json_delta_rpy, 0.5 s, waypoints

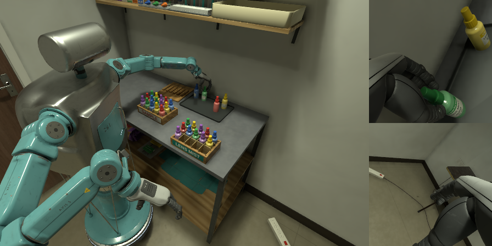R 439 -349 200, 0 0 -100, 100 0 0, 96, tips 15 -12 123, 21 106 124, 4 106 125. L 529 604 89, 0 0 -100, -88 -48 0, 26, tips 15 -26 124, 24 -68 125, 6 -67 125. Base. Camera 548 -621 752, -10 78 -62, 99 14 1

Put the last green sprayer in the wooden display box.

{"right": {"position": {"x": 0.0, "y": 0.0, "z": 0.1}}, "left": {"position": {"x": 0.0, "y": -0.2, "z": -1.6}, "grip": 0.03, "thumb": {"thumb_x": 0.1, "thumb_y": -6.5, "thumb_z": 0.0}, "index": {"index_x": 0.1, "index_y": 8.3, "index_z": 0.1}, "middle": {"middle_x": 0.0, "middle_y": 8.5, "middle_z": 0.1}}}
